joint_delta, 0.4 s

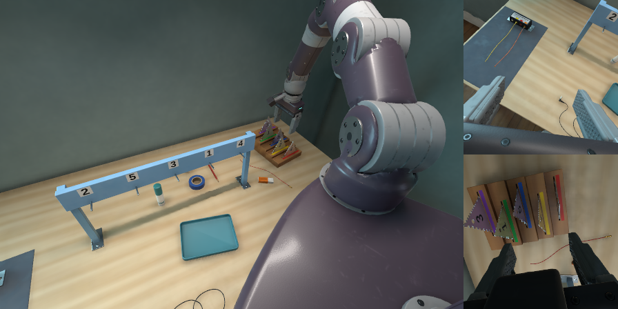R joints 56 58 3 87 -1 26 57, 330 -601 178, 6 -10 -99, -93 37 -9, 75. L joints 51 -8 46 136 113 43 9, 323 291 315, 70 -12 -70, -16 -99 1, 94. Torso joints 873. Base. Camera 116 165 665, 39 -65 -65, -84 -54 4

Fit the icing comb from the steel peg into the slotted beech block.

R500353559676455292546519 L498499500501501500500500 B500500500
